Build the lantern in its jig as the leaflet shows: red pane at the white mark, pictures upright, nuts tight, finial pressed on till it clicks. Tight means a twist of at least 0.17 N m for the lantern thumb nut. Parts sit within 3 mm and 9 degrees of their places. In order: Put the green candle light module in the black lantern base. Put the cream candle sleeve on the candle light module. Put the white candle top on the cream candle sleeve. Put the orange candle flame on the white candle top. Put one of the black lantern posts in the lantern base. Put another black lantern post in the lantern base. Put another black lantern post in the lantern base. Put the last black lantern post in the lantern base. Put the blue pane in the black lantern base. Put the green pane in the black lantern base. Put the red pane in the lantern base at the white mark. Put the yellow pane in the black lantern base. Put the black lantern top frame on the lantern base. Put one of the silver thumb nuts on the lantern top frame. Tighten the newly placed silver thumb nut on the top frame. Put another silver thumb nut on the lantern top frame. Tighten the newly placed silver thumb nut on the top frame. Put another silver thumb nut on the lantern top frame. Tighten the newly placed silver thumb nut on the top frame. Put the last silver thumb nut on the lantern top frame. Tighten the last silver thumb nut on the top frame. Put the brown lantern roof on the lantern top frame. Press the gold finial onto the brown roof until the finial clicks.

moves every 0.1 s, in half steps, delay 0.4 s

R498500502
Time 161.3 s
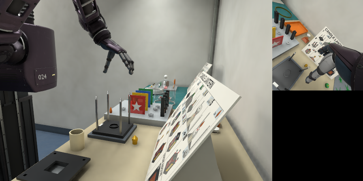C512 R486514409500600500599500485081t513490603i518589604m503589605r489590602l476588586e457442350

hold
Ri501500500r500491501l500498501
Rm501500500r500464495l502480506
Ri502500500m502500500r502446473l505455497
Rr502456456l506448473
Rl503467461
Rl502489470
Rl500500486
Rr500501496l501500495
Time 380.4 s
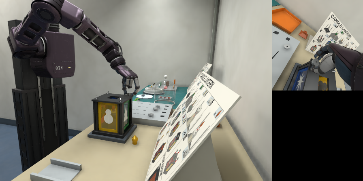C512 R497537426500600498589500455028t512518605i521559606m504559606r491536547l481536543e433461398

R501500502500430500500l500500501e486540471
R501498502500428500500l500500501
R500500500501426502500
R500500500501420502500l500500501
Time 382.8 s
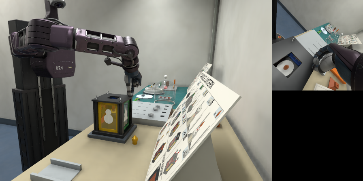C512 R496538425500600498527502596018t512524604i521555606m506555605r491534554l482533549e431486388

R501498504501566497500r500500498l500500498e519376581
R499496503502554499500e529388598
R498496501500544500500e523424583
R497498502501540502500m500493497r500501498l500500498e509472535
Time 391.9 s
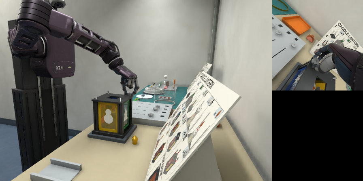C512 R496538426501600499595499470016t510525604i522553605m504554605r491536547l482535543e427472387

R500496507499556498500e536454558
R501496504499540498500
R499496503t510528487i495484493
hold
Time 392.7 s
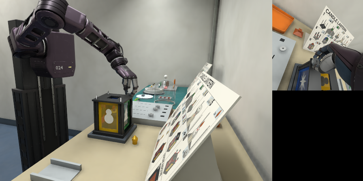C512 R496538426501600499575499434015t510526604i522553605m504554605r491536547l482535543e435466398

hold
hold
R499496503500524500500e514478532
R499496503500548500500e527464559
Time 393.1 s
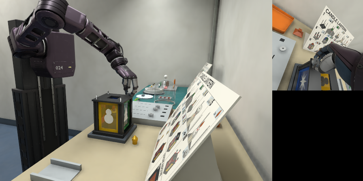C512 R496538426501600499575499434016t511526604i520554605m504554605r491536547l482535543e435466398

R501496504500560500500t511528487i497483494m500486493e531462573
R501496504500558500500e529470570
R499496503497540499500
R498496504
R497496502500504500500
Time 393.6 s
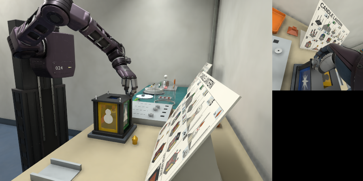C512 R496538426500600499560499420016t511526604i520554605m504554605r491536547l482535543e437462403

hold
hold
hold
R499496503500528500500
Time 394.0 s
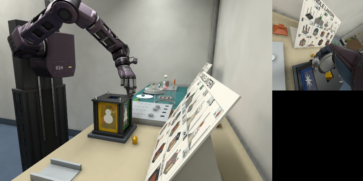C512 R496538426500600498541498409016t512526604i519554605m503554605r491536547l482535543e441459412

R499496503499550498500
R501496504499542498500e517508530
R499496503500520500500
hold
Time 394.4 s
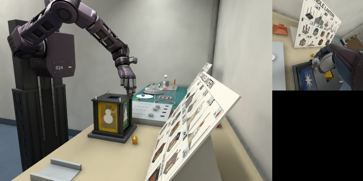C512 R496537426500600499540499408016t512525604i519554605m503554605r491536547l482535543e441459412

hold
Rt504526488i499486494m501485493
Rt495521490i500488495m501486494
Rt494510496m501491497
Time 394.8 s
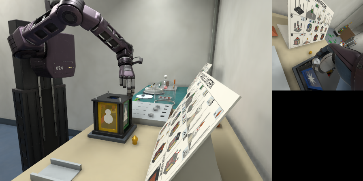C512 R496537426500600499518499402016t512525604i519554605m503555605r491536547l482535543e443460416

Rt494511495
R498498504t494512494i498489496m500490496
Rt494512494i498488496
Rt494512494m499491496
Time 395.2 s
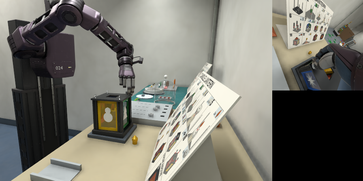C512 R496537426500600499517499402000t523543598i519546603m504547602r491536547l482535543e443460416

R499500506t495513494i499486495
Rt495514493i499485494m499491495
Rt496510495i499488495m499494496
Rt494497501i499497498m499503500r500498502l501499502
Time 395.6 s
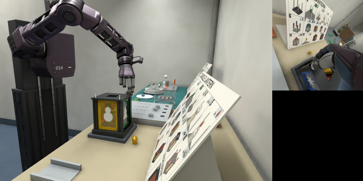C512 R496537425500600499517499401000t522544598i518547604m506544603r491536547l482535543e443460416

Rt491481504i498507499m500513502r500498506l500499504
Rt491474505i500512500m499517503r500498507l500499506
Rt491472506m500515503l500499505
Rt490471505i499507501r500500503
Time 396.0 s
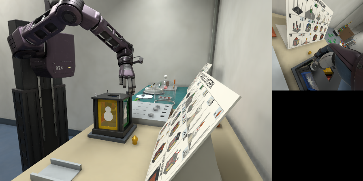C512 R496537425500600499517499401000t522544599i522548605m506542602r491536547l482535543e443460416

Rt489470504
Rt487468503
Rt486468502
Rt485469501
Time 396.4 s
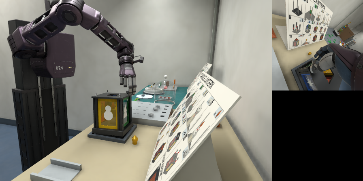C512 R497536425501600499517499401011t520535600i521559605m505558605r491534554l482533549e443460416

Rt483470500
Rt481472499
Rt480475498
Rt479478497
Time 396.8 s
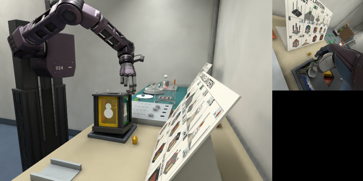C512 R498535425501600499516499401024t520525603i520561606m506561606r491534555l482533550e443459416

Rt484489496
Rt501508501
Rt511519503m498496499
Rt513519502m498495498
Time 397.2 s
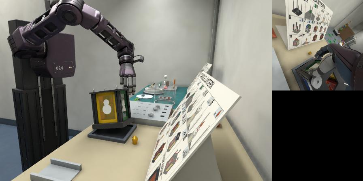C512 R497536426500600500516500401046t508502604i520561606m506561606r491534555l482533550e443460416

Rt509513500
Rm498494498
hold
Rm499494499
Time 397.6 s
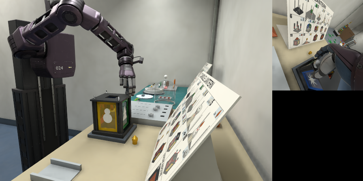C512 R497537426500600499518499402042t507508605i520561606m506564606r491534555l482533550e443460416

R498500504m499493499
R499500506
R501500504m499493498
R501500504m499493498
R502500503m499493498
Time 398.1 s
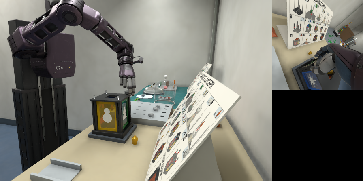C512 R497537426500600499518499402032t513517604i520561606m505563606r491534555l482533550e443460416

R502498503m499493498
hold
Rm500498499
Rm501502500
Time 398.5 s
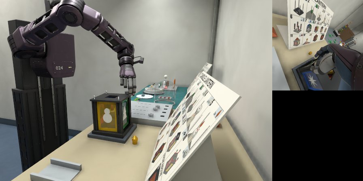C512 R497537426500600499518499402031t513518604i520561606m505561606r491534555l482533550e444461416

hold
Rm501503501
hold
hold
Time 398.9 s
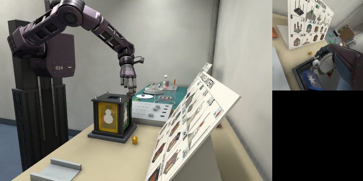C512 R498537426500600499517499402029t513518604i520561606m504557604r491534555l482533550e444461416

hold
hold
R500502500
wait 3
R501474504500498500500t500498501i500502500m500502500
R505450511500494500500e488466510
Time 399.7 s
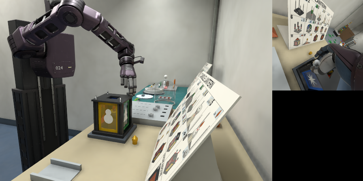C512 R498537426500600499517499402030t513518604i520561606m506560605r491534555l482533550e444461416

R518446531500478500500t500499500e494472516
R532468553498462501500e505498516
R546504566498450501500e519536507
R549536568500448500500e528562503
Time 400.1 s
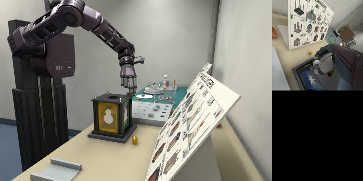C512 R498536426500600499518499402031t513517604i520561606m506561605r491534555l482533550e444460416

R549554571502446499500e532580501
R550558573502446499500e530590502
R549556571502446499500e525598502
R549556571502446499500e523596513
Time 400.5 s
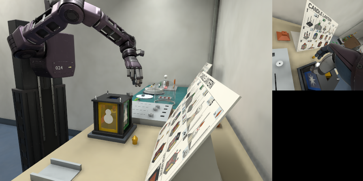C512 R504529434500600498540499408034t513516604i520563606m506562605r491534555l482533550e444460419

R549556571502446499500e518598520
R549556571501446497500
R544554567501448497500e509588535
R542552564501450497500e507588541
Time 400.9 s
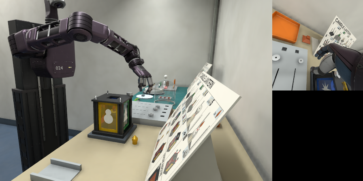C512 R514540448499600499570500429034t513516604i520563606m506562605r491534555l482533550e450477420

R532544549502462499500e502572537
R525536534500474500500e495552532
R512528518499486498500e497538521
R503522508e497528509
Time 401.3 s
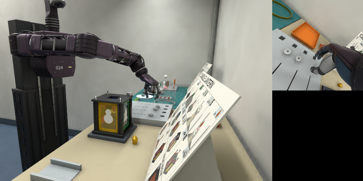C512 R524551462500600499591500459034t513516604i520563606m506562605r491534555l482533550e453494426

R498512501
hold
hold
hold
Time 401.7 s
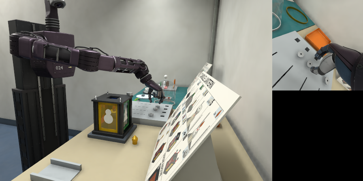C512 R529559469499600499598501478034t513516604i520563606m506562605r491534555l482533550e453506433

R498520501502502499500
R497538499
R497538499
R498522501502500499500
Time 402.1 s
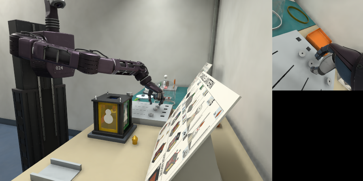C512 R529560469500600499598500479034t513516604i520563606m506562605r491534555l482533550e453508433

R498510501
hold
hold
hold
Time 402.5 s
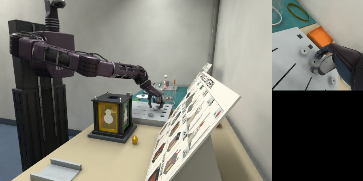C512 R529566469500600500598500478034t513516604i520563606m506562605r491534555l482533550e452511433

Rt500505500i500494500m500495500
hold
Ri500494500m500495500
Rt500504500i500494500m500495500
Rt500503500i500494500m500495500
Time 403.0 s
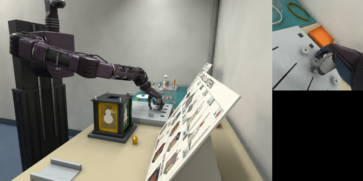C512 R529567469501600501598500478034t513516604i520563606m506562605r491534555l482533550e452512433

Rt500503500i500494500m500495500
R496486498500498500500t500501500i500498499m500499500
R490464492500492500500t501507499i500496499m499498499
R477448479500478500500t501513497i499494498m499496498r500500498l500500498
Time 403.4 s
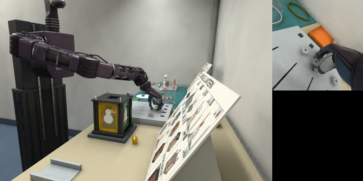C512 R529567469501600501598500478021t513522604i520555606m506556605r491534555l482533550e452512433

R456442462500462500500t502517495i499492497m499494497l501500498
R441442446501448502500t501515495r500500497
R432440437501440502500t501515495i498490497m500492497l501501498
R428438435500436500500t501515496r500500498
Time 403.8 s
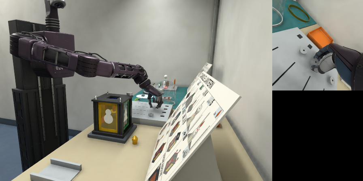C512 R528563468501600501598500482019t513522605i520553606m505554605r491534555l482533550e452510431

R426436434500436500500r500500498l500500498
R426436434501434502500t502515496m500493498r500500498l500500498
R427438436499434503500
R427436436501434502500t502516495r500500498l500500498
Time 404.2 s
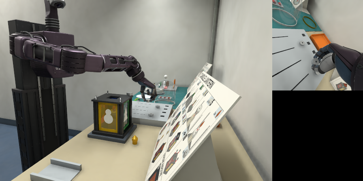C512 R517551457500600501599500517017t512523604i520553605m505553605r492534552l483533547e446505409

R428438437501436502500
R430438436501436502500
R428438435498434501500r500501498l500501499
R428438435499434503500e459462470
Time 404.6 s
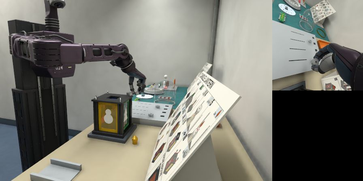C512 R502539444500600500581500558017t512523604i520553606m505552605r492534550l482533545e433499390

R428438437501434502500
R431442438501434502500
R429454439499434503500
R434478440499438503500e461380495
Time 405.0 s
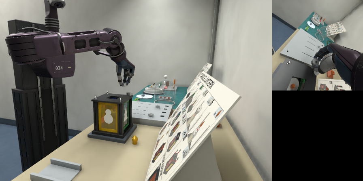C512 R488527430500600500549500587017t512523604i520553606m505553605r492534548l482534543e422495380

R438514442500446500500e465390501
R450550454500456500500e479438504
R470574472501474502500e496492501
R488572489499488503500e506518498
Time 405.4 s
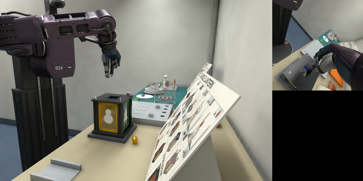C512 R473517418500600500506500600017t512523604i520553606m505553605r492535547l482534543e414486376

R497550499498496501500
R499522503
R498506504
hold
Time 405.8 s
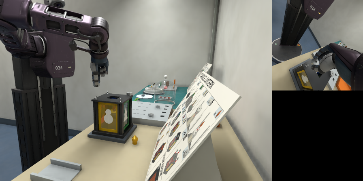C512 R465527409499600501480499598017t512523604i520553606m505553605r492535547l482534543e409472376

hold
hold
R499500503
R499504503503500501500
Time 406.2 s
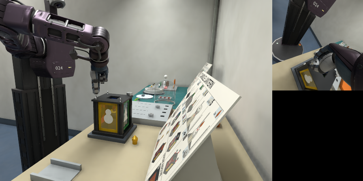C512 R465532409499600500479500598017t512523604i520553606m505553605r492535547l482534543e410475376

R499508503504500499500
R499510503
R499510503
R499510503
R499512503
R499512503
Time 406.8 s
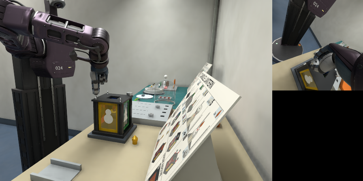C512 R465533409499600502479498598017t512523604i520553606m505553605r492535547l482534543e410476375

R499510503
hold
hold
R499500503498542501500e468492488
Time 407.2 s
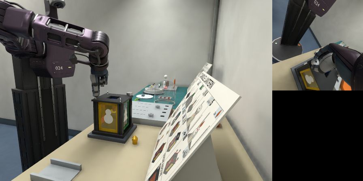C512 R465535409500600502479498598017t512523604i520553606m505553605r492535547l482534543e410477375

R499502503499584503500
R498500501499606503500
R498500501499608503500
R498500501498604501500
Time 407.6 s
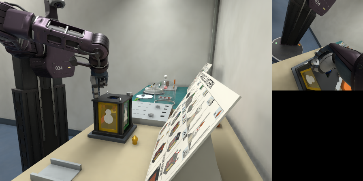C512 R465537409500600502479498598017t512523604i520553606m505553605r492535547l482534543e410478375

R499500503500602500500e447462499
R499500503500586500500
R499500503500572500500t504515496i498490497m500492497r500501499l500501500
R499500503498562501500e506436524
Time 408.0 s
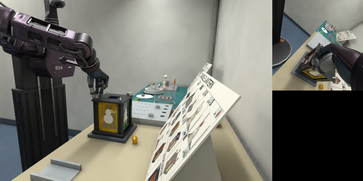C512 R465537409499600501541499591017t511523604i520553606m505553605r492535547l482534543e397475371

R498502504499560503500e501478509
R498502504499568503500e493532486
R498502501499578503500e496562476
R500500500498590501500
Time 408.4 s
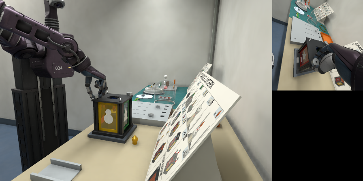C512 R465537409500600502586499550017t511523604i520553606m505553605r492535547l482535543e391465373

R498500501498600501500
R499500503497606502500e576488522
R499502503498608504500e597458546
R501500504498608504500e609426575
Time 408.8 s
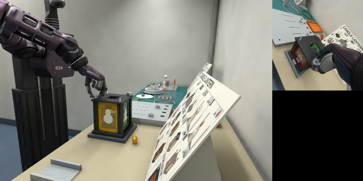C512 R465537410499600503600501507017t511523604i520553606m505553605r492536547l482535543e390466372

R499500506498608504500e606410600
R498500504496608505500e598410620
R499500503496610505500e583430620
R499500503497590502500e558464584
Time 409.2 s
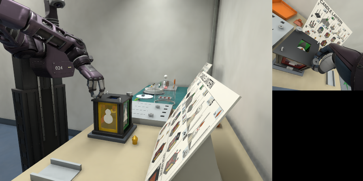C512 R465537409499600503580502440017t512523604i520553606m505553605r492536547l482535543e404465376

R501500504498548501500
R499500503
hold
hold
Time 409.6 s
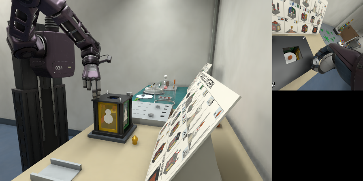C512 R465537409499600503517503402017t512523604i520553606m505553605r492536547l482535543e423449397

R499500503500494500500t503512497i499493498m500495498
R499500503500482500500t501504499i500497499m500498499
R501500502500448500500t500499500i500501500m500501500
R501502502500412500500t499497500i500503500m500503500e455490465
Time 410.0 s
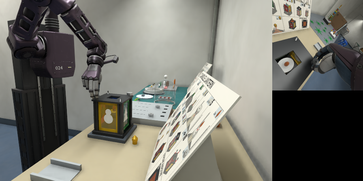C512 R465537409500600502496502400017t513522604i520553606m505552605r492536547l482535543e426448402

R499502503501390497500t499495500i499505500m500505500e430514429
R498500504501382497500e404556391
R499500503502384496500t500499500e387592375
R500500500502384496500t500501500i500503500m500502500r500500501l500499501e377604389
